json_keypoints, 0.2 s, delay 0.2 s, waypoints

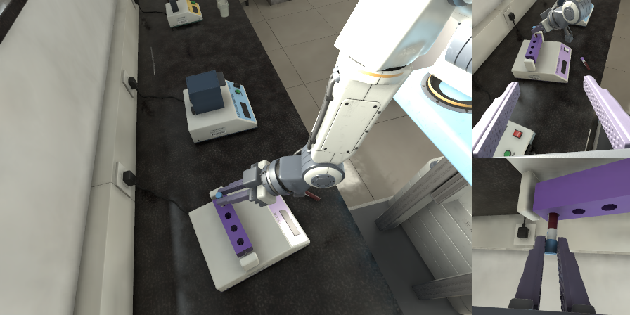R 794 -151 981, 76 -24 -60, 30 95 0, 14. L 559 207 1199, 35 -75 -55, -91 -42 0, 80. Camera 756 95 1485, -3 -56 -83, -97 22 -12
{"right": {"points": [702.5, -122.0, 1053.2, 789.0, -167.4, 981.4, 799.4, -134.7, 981.5]}, "left": {"points": [517.1, 297.3, 1265.8, 513.9, 185.6, 1199.3, 604.5, 227.9, 1199.1]}}

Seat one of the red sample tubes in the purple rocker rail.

{"right": {"points": [702.5, -122.2, 1048.4, 791.2, -160.7, 976.6, 797.3, -141.6, 976.7]}, "left": {"points": [517.0, 297.2, 1265.9, 513.7, 185.5, 1199.5, 604.4, 227.8, 1199.2]}}
